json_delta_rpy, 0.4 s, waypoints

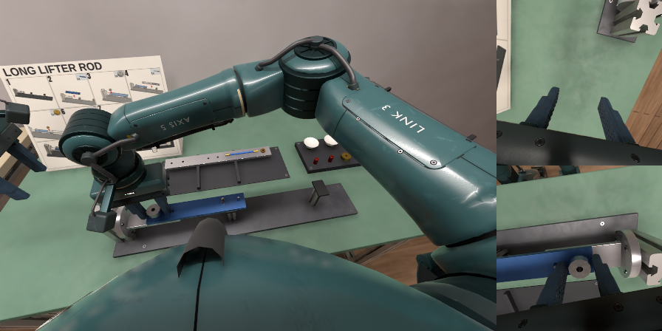R 331 155 104, 0 0 -100, -11 99 0, 37. L 399 377 177, 1 0 -100, -100 0 -1, 57. Base. Head -10 50. Camera 105 -13 485, 63 -11 -77, -17 -98 0

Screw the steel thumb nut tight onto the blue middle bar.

{"right": {"position": {"x": 0.0, "y": 0.0, "z": -0.6}, "rotation": {"roll": 0.0, "pitch": -0.1, "yaw": 16.8}}, "left": {"position": {"x": 0.0, "y": -0.2, "z": -0.5}, "rotation": {"roll": 0.1, "pitch": 0.0, "yaw": -0.1}}, "base": {"forward": -0.5, "left": 0.0, "turn_left": 0.0}}
